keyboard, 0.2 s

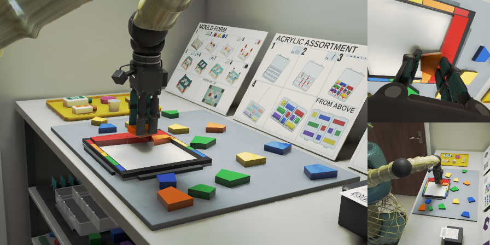R -87 308 1092, -5 99 13, -39 -14 91, 42. Base. Camera 1236, 1 27 96, 100 -3 0

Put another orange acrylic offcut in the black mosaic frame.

> a1 f15 x9
